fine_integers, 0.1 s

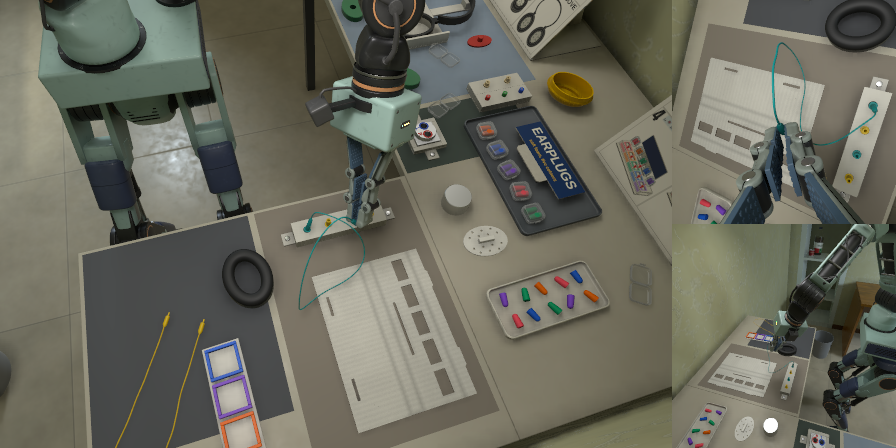R 455 362 983, 40 -14 -90, -78 -57 -26, 6. Base. Camera 762 240 1561, -45 13 -88, 22 98 3
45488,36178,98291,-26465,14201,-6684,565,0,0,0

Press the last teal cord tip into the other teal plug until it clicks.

41533,36148,96491,-27957,11330,-8786,364,2,-1,0
